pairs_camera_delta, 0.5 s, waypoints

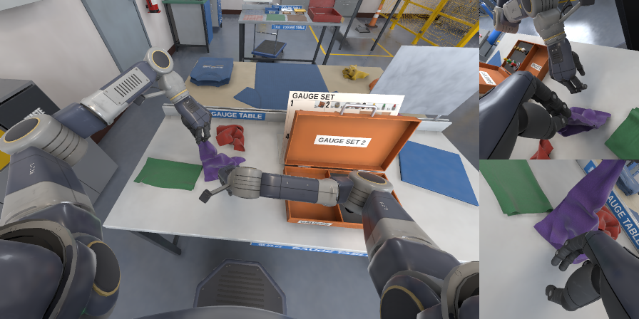R -44 105 618, 0 61 79, -42 -71 56, 29, tips 15 25 124, 24 69 125, 7 68 125, -10 40 66, -22 39 60. L -137 -68 568, 0 61 80, -82 -46 35, 0, tips 14 -41 124, 24 -48 125, 5 -51 125, -10 -43 56, -22 -42 51. Base. Head 5 52. Camera 606, 0 -61 -79

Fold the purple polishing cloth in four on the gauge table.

R: position x=+4 y=-1 z=-2 rotation rx=+0.4 ry=-0.1 rz=+1.4 grip=+20 thumb thumb_x=+0 thumb_y=-14 thumb_z=+0 index index_x=+0 index_y=+14 index_z=+0 middle middle_x=+0 middle_y=+14 middle_z=+0 ring ring_x=+0 ring_y=+0 ring_z=+0 little little_x=+0 little_y=+0 little_z=+0 | L: position x=+1 y=-2 z=-4 rotation rx=-0.2 ry=+0.3 rz=-0.5 thumb thumb_x=+7 thumb_y=-36 thumb_z=-20 index index_x=-6 index_y=+17 index_z=-9 middle middle_x=-1 middle_y=+15 middle_z=-9 ring ring_x=+0 ring_y=+0 ring_z=+0 little little_x=+0 little_y=+0 little_z=+0 | base forward=+0 left=+0 turn_left=+0.0
